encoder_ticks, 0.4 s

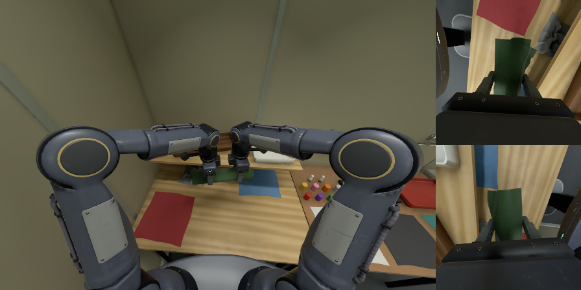R joints -19 29 5 95 -23 66 -62, 451 -88 310, 0 0 -100, -99 -13 0, 60. L joints -23 32 9 95 -24 66 -39, 436 35 310, 0 0 -100, 99 12 0, 60. Torso joints 595. Base. Head 0 42. Camera 57 -1 836, 74 0 -67, 0 -100 0
1829,2380,2106,3134,1787,2795,1341,60,1783,2416,2150,3123,1774,2802,1601,60,595,0,0,2048,2047,2527

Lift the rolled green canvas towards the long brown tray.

1829,2379,2106,3135,1787,2795,1340,58,1783,2416,2150,3123,1774,2802,1602,58,595,11,14,2056,2047,2528
